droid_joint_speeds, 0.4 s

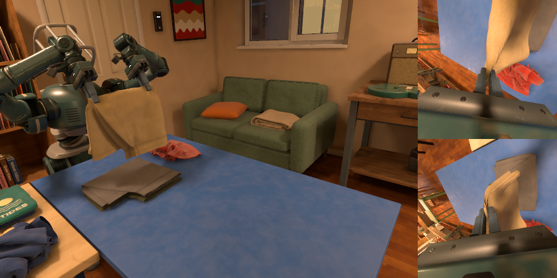R joints 122 30 -83 88 -91 96 -33, 527 -123 1117, 54 1 -84, -84 -1 -54, 7. L joints 119 25 -78 87 85 -100 -29, 525 98 1117, 54 1 -84, -84 0 -54, 7. Torso joints 245. Base. Camera 1417 -521 1311, -63 68 -37, 75 66 -6

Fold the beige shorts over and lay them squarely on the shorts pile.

[-0.08, 0.03, -0.04, -0.14, -0.19, -0.20, -0.21, 0.93, -0.05, -0.16, -0.07, -0.23, -0.22, 0.17, -0.06, 0.96, 0.000, 0.000, 0.000, 0.000]
